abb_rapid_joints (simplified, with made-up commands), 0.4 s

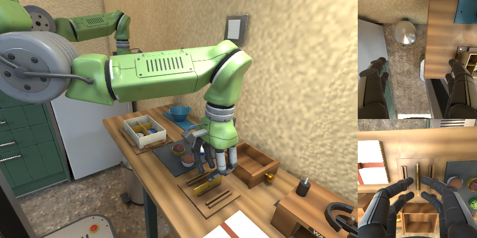R joints 23 -12 39 69 40 -118 -74, 429 -348 75, 0 0 -100, 0 100 0, 14, tips 18 -15 146, 18 15 147, -18 15 147, -18 -15 147. L joints 13 -29 75 54 137 124 -146, 445 277 158, 0 -1 -100, 0 -100 1, 126, tips 18 74 147, 18 -74 147, -18 -74 147, -18 74 147. Torso joints 844. Base. Camera 161 -583 388, 51 73 -45, 83 -56 3
T_ROB_R: MoveAbsJ [23.4,-12.4,39.0,69.3,39.5,-117.7,-73.6], v10, fine, tool0;
T_ROB_R: g_MoveTo 14.4;
T_ROB_R: Set_thumb [18.4,-15.2,146.2];
T_ROB_R: Set_index [18.4,15.2,146.7];
T_ROB_R: Set_middle [-18.4,15.1,146.8];
T_ROB_R: Set_ring [-18.4,-15.1,146.8];
T_ROB_L: MoveAbsJ [12.5,-29.0,75.0,54.0,137.1,124.0,-145.8], v10, fine, tool0;
T_ROB_L: g_MoveTo 126.1;
T_ROB_L: Set_thumb [18.4,74.0,146.6];
T_ROB_L: Set_index [18.4,-74.1,146.5];
T_ROB_L: Set_middle [-18.4,-74.1,146.5];
T_ROB_L: Set_ring [-18.4,74.1,146.5];
Set_torso [844.3];
Set_base [0.0,0.0,0.0];

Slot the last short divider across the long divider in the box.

T_ROB_R: MoveAbsJ [23.2,-10.1,34.0,66.6,35.5,-110.0,-77.5], v100, fine, tool0;
T_ROB_R: g_MoveTo 14.3;
T_ROB_R: Set_thumb [18.4,-14.4,146.2];
T_ROB_R: Set_index [18.4,15.1,146.8];
T_ROB_R: Set_middle [-18.4,15.5,146.9];
T_ROB_R: Set_ring [-18.4,-15.4,146.8];
Set_base [0.1,0.0,0.0];
